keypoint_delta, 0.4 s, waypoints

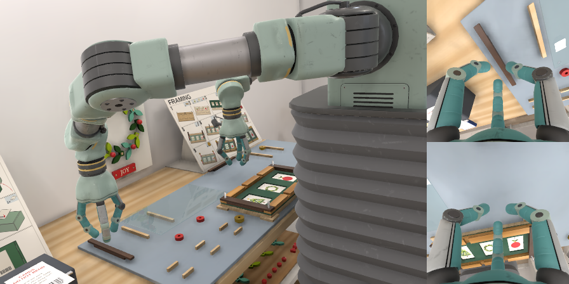R 39 419 1186, 3 100 6, 98 -4 20, 32, tips 0 -24 146, 20 12 146, -20 12 146. L -294 426 788, 0 100 0, 60 0 80, 31, tips 0 24 147, 20 -11 147, -21 -12 147. Base. Camera 492, -3 28 96, 100 9 0

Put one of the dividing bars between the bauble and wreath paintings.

R479502534514502463480501532t500500500i500500500m501500500 L500500500503500504497500496t500500500i500500500m500500500 B500500500
